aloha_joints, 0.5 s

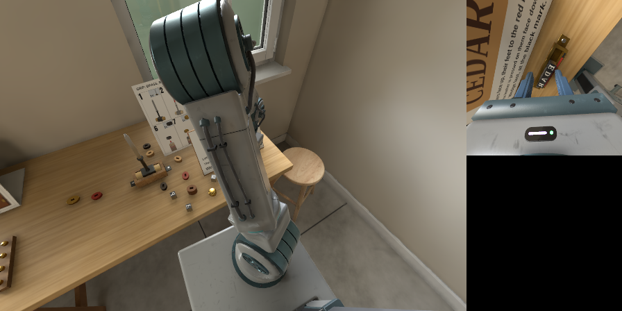R joints -31 22 -58 133 32 40 3, 384 -111 83, -1 4 -100, -80 -60 -2, 42. Torso joints 453. Camera -9 118 667, 55 -26 -79, -42 -91 0
[-0.533, 0.378, -1.005, 2.329, 0.554, 0.705, 0.046, 0.38, 0.453]

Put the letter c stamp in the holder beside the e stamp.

[-0.571, 0.268, -0.850, 2.321, 0.327, 0.702, -0.386, 0.41, 0.454]
